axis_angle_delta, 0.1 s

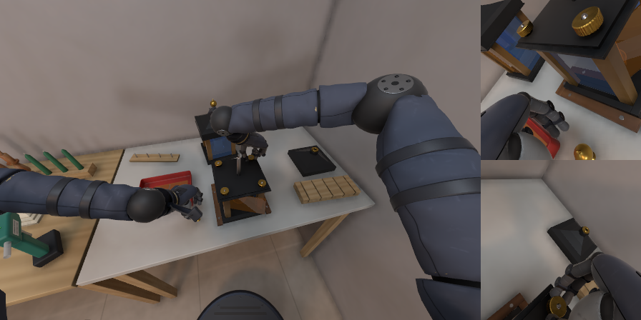R 562 -37 177, 0 0 -100, 58 -82 0, 17, tips 15 31 124, 24 63 125, 6 63 124, -10 40 64, -22 39 58. L 410 161 78, 0 0 -100, -97 26 0, 40, tips 15 -20 124, 24 -74 126, 6 -74 125, -10 -40 66, -22 -39 59. Base. Head 0 45. Camera 132 1 589, 71 0 -70, 0 -100 0

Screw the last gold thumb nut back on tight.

right position: 0.1 -0.2 0.1; rotation: -0.01 -0.01 -1.00 3.5; gripper: 0.2; thumb: 0.4 3.8 -1.9; index: -0.3 -2.0 -0.8; middle: 0.0 -1.6 -0.8; ring: 0.0 0.0 -0.3; little: 0.1 0.0 -0.2
left position: 0.0 -0.1 0.0; thumb: 0.0 0.0 0.0; ring: 0.0 0.0 0.0; little: 0.0 0.0 0.0
base: 0.0 0.0 0.0
head: 0.0 0.1
